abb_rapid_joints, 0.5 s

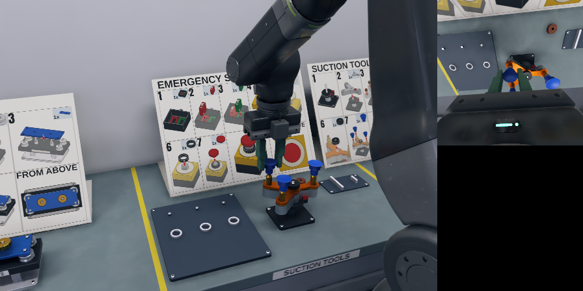R joints 12 32 98 0 50 11, 469 -157 136, 0 0 -100, -40 -92 0, 31. Torso joints 509. Base. Camera 8 401 548, 67 -59 -46, -67 -75 -1
MoveAbsJ [12.4,32.4,97.6,-0.1,49.9,11.0], vmax, fine, tool0;
g_MoveTo 30.8;
Set_torso [509.0];
Set_base [0.0,0.0,0.0];

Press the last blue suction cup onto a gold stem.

MoveAbsJ [12.5,34.1,98.2,-0.1,47.5,10.9], vmax, fine, tool0;
g_MoveTo 21.1;
